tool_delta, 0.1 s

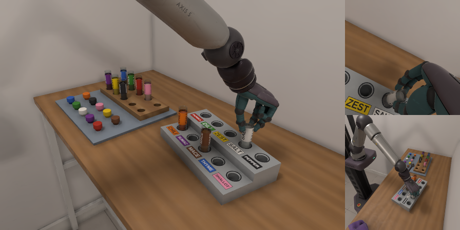R 199 321 534, 0 100 0, 93 1 37, 17, tips 15 28 124, 25 60 126, 6 61 125, -10 42 56, -22 42 51. Base. Camera 435, 1 48 88, 100 -2 0

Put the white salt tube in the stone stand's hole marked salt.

R501500498500500500487t501502500i500499500m500499500r500500500l501499500
